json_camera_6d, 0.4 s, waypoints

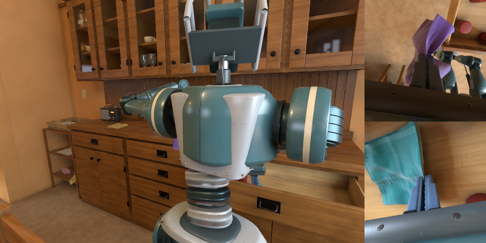R 390 344 1049, 18 98 10, -85 11 51, 3. L 7 9 1115, 4 98 19, 81 8 -58, 2. Base. Camera 599, -3 -98 -20
{"right": {"position": [0.390, 0.344, 1.049], "rotation": [-0.491, 0.181, -0.852, -0.851, 0.108, 0.514], "gripper": 0.003}, "left": {"position": [0.007, 0.009, 1.115], "rotation": [0.579, -0.178, 0.796, 0.814, 0.080, -0.575], "gripper": 0.002}, "base": [0.000, 0.000, 0.000]}

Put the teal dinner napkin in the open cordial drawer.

{"right": {"position": [0.371, 0.358, 1.064], "rotation": [-0.491, 0.184, -0.852, -0.869, -0.038, 0.493], "gripper": 0.000}, "left": {"position": [0.007, 0.009, 1.115], "rotation": [0.579, -0.177, 0.796, 0.814, 0.080, -0.575], "gripper": 0.000}, "base": [0.000, 0.000, 0.000]}
